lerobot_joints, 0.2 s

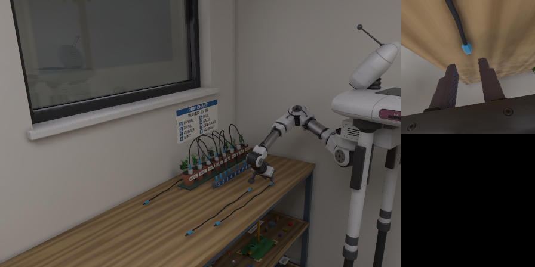R joints 19 110 -112 119 92 -107 -7, 619 86 915, 15 -69 -70, 98 21 1, 29. Torso joints 649. Base. Camera -434 1386 1660, 75 -60 -28, -63 -77 -3
{"j1.pos": 18.9, "j2.pos": 109.8, "j3.pos": -112.2, "j4.pos": 119.4, "j5.pos": 92.0, "j6.pos": -106.5, "j7.pos": -6.6, "grip.pos": 26, "t1.pos": 649.2, "forward.pos": 0.0, "left.pos": 0.0, "turn_left.pos": 0.0}

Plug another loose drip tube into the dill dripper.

{"j1.pos": 19.4, "j2.pos": 109.3, "j3.pos": -112.9, "j4.pos": 119.5, "j5.pos": 91.0, "j6.pos": -106.0, "j7.pos": -6.7, "grip.pos": 26, "t1.pos": 649.2, "forward.pos": 0.1, "left.pos": 0.1, "turn_left.pos": 0.0}
